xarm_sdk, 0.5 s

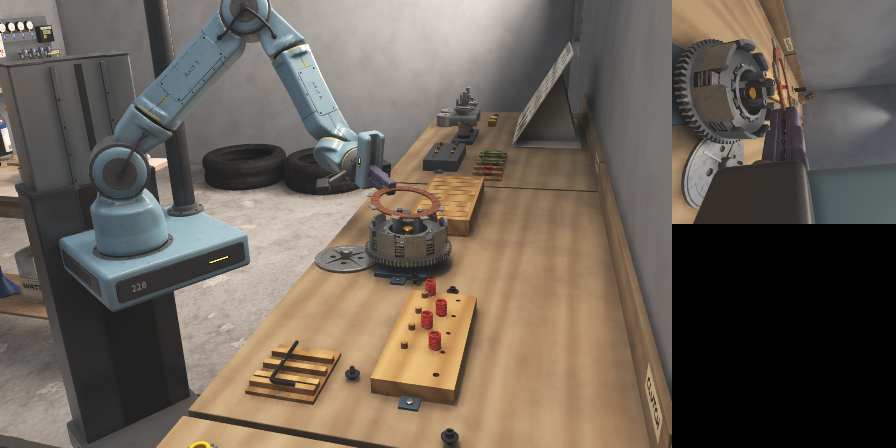R 537 305 126, 97 -20 -16, 16 -2 99, 2. Base. Camera 1305 -438 460, -73 59 -35, 64 77 -5
arm.set_servo_cartesian([536.6, 305.4, 125.7, 99.4, 0.7, 78.3])
arm.set_gripper_position(27)
base.move(0.0, 0.0, 0.0)

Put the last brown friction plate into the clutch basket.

arm.set_servo_cartesian([538.2, 306.5, 91.8, 99.5, -0.1, 81.7])
arm.set_gripper_position(0)
